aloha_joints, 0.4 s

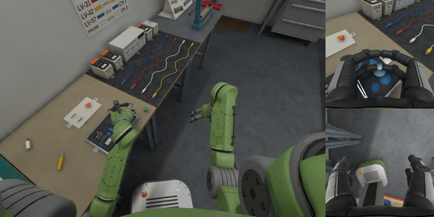R joints 13 -29 64 80 127 142 -143, 430 -267 -3, 9 2 -100, -25 -97 -4, 126, tips 18 -74 147, 18 74 147, -18 74 147, -18 -74 147. L joints -23 -23 16 125 -10 -82 148, 505 161 70, 82 22 -53, 25 -97 -1, 0, tips 18 8 130, 18 -5 130, -18 -12 131, -18 13 131. Torso joints 632. Base. Camera 101 -8 666, 54 -6 -84, -10 -99 0
[-0.397, -0.404, 0.285, 2.174, -0.177, -1.438, 2.589, 0.00, 0.018, 0.008, 0.130, 0.018, -0.005, 0.130, -0.018, -0.012, 0.131, -0.018, 0.013, 0.131, 0.223, -0.510, 1.117, 1.391, 2.216, 2.475, -2.491, 1.00, 0.018, -0.074, 0.147, 0.018, 0.074, 0.147, -0.018, 0.074, 0.147, -0.018, -0.074, 0.147, 0.632, 0.000, 0.000, 0.000]

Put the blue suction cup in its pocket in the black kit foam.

[-0.496, -0.411, 0.267, 2.152, -0.244, -1.462, 2.711, 0.00, 0.018, 0.007, 0.130, 0.018, -0.003, 0.128, -0.018, -0.008, 0.129, -0.018, 0.008, 0.129, 0.223, -0.511, 1.117, 1.392, 2.217, 2.475, -2.491, 1.00, 0.018, -0.074, 0.147, 0.018, 0.074, 0.147, -0.018, 0.074, 0.147, -0.018, -0.074, 0.147, 0.632, 0.000, 0.000, 0.000]
